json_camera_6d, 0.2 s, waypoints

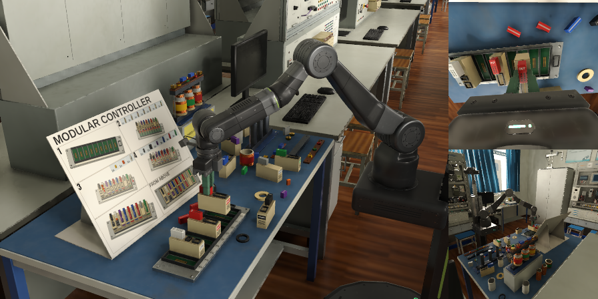R -51 126 1555, 1 91 41, 43 -38 82, 15. Base. Camera 886, -1 -91 -41
{"arm": {"position": [-0.051, 0.126, 1.555], "rotation": [-0.904, -0.169, 0.393, 0.427, -0.378, 0.821], "gripper": 0.015}, "base": [0.000, 0.000, 0.000]}

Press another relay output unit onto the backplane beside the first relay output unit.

{"arm": {"position": [-0.050, 0.134, 1.559], "rotation": [-0.904, -0.171, 0.392, 0.428, -0.374, 0.823], "gripper": 0.000}, "base": [0.000, 0.000, 0.000]}
